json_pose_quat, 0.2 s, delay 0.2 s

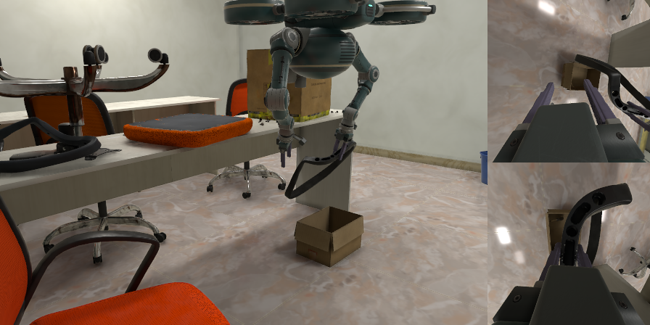R 72 -266 607, 27 1 -96, 96 -3 27, 29. L 136 49 632, 35 -40 -85, 25 -83 50, 60. Camera -1031 1351 1075, 72 -64 -25, -67 -74 -1
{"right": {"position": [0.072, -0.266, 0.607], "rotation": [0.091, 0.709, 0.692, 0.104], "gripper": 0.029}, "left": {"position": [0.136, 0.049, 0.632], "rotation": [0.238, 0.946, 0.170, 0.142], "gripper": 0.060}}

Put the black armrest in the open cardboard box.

{"right": {"position": [0.046, -0.336, 0.608], "rotation": [0.109, 0.696, 0.699, 0.121], "gripper": 0.001}, "left": {"rotation": [0.237, 0.946, 0.170, 0.142]}}
